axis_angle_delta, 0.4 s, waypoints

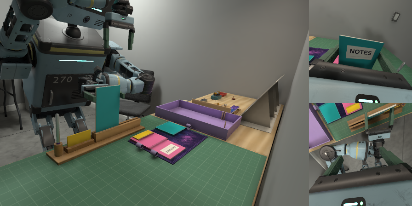R 427 65 358, 0 0 -100, 0 -100 0, 110. L 531 -46 173, 100 -7 0, -7 -100 0, 108. Base. Camera 1103 -419 359, -65 71 -28, 72 69 10

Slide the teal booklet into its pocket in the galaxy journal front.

right position: 0.0 0.0 0.0
left position: 0.2 3.0 4.4; rotation: -0.20 0.64 -0.74 2.1; gripper: 10.1
base: 0.0 0.0 0.0
